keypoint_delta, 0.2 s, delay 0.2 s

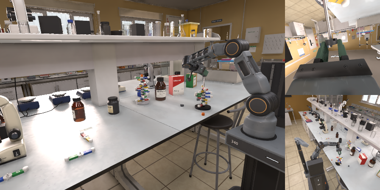R 466 185 1250, 79 50 35, -41 0 91, 29. Base. Camera 1369, -1 26 97, 100 5 0

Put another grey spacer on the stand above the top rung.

R500510500488500526511500474
